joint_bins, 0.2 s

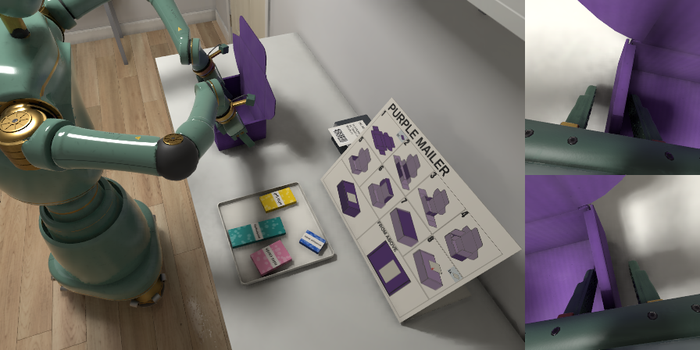R joints 104 32 -105 102 83 -82 100, 596 -136 25, 46 -2 -89, 4 -100 4, 45. L joints 120 18 -126 100 88 -69 113, 591 100 26, 47 8 -88, 5 -100 -6, 45. Torso joints 226. Base. Camera 392 -888 828, 20 59 -79, 95 -32 0

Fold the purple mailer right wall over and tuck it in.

131 125 126 127 132 121 130 103 129 125 127 126 131 125 126 104 128 128 128 128
